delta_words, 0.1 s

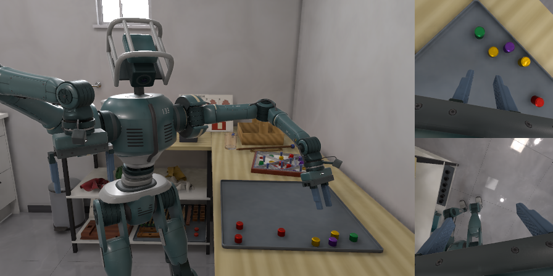R -290 291 662, 0 100 0, -82 0 -57, 110. L 409 490 936, 21 91 -36, -86 0 -51, 36. Base. Camera 583, 0 26 96, 100 -1 0

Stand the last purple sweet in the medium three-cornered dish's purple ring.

R right 0 L down 4 near 55 cw 4 B500500500
